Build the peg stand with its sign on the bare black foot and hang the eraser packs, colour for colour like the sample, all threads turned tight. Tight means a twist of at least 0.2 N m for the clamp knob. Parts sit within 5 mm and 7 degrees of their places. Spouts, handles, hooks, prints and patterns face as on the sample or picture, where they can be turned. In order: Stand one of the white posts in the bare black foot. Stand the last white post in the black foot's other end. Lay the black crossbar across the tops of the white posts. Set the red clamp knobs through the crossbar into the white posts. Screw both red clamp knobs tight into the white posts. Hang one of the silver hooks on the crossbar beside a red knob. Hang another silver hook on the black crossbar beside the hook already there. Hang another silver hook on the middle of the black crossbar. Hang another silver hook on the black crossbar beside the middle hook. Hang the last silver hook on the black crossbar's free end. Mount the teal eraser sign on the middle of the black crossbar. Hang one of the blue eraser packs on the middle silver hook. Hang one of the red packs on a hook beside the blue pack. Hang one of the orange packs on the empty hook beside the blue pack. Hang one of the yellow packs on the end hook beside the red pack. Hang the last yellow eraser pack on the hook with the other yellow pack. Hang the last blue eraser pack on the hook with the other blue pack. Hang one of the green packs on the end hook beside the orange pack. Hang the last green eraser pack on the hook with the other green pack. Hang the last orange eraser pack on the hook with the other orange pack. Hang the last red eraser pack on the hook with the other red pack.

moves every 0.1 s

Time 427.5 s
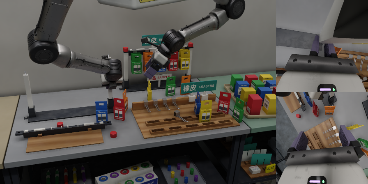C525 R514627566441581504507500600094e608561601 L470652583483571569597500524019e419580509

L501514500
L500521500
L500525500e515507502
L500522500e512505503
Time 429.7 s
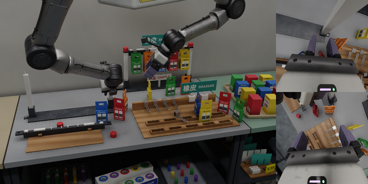C525 R514627566441581504507500600094e608560601 L469653570481574564594496533033e417582499

L467486457491471486500e478496459
L464492461490468484500e481494460
L462495465490467484500e483492463
L461499466490467484500e485490465
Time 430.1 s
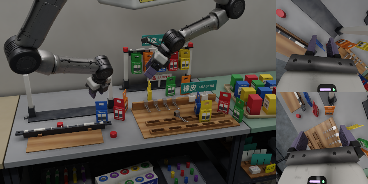C525 R514627566441581504507500600094e608560601 L454648553475587542568485572033e408579483

L462502468490467484500e485489468
L463504468490467484500e486488470
L464508468490467484500e488488472
L464515469490468484500
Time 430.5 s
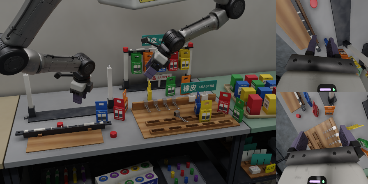C525 R514627566441581504507500600094e608561601 L438650539482597518522486597033e402574469

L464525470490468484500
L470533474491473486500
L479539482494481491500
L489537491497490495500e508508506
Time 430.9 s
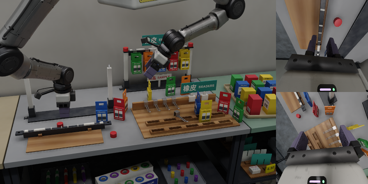C525 R514627566441581504507500600094e608561601 L425663528498600501481498598033e402573463

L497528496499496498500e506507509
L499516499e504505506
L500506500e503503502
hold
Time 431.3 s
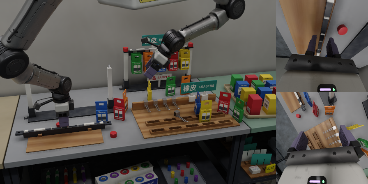C525 R514627566441581504508500600094e608561601 L425671528500600500478500598033e405575466

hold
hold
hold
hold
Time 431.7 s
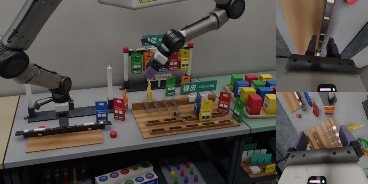C525 R514627566441581504507500600094e608561601 L424671528500600500478500598033e405575466

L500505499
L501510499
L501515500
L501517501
